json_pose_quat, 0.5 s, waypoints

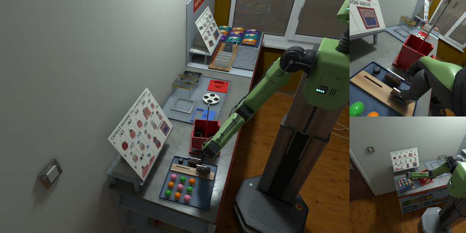R 376 -428 113, 11 -12 -99, -94 -34 -6, 36, tips 15 22 124, 23 72 125, 6 72 126, -10 40 66. Base. Camera 1169 -84 1210, -62 -40 -67, -53 85 -2
{"arm": {"position": [0.376, -0.428, 0.113], "rotation": [0.019, 0.816, -0.572, 0.082], "gripper": 0.036, "thumb": [0.015, 0.022, 0.124], "index": [0.023, 0.072, 0.125], "middle": [0.006, 0.072, 0.126], "ring": [-0.010, 0.040, 0.066]}, "base": [0.000, 0.000, 0.000]}

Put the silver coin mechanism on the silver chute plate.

{"arm": {"position": [0.373, -0.423, 0.100], "rotation": [0.033, 0.787, -0.611, 0.083]}}
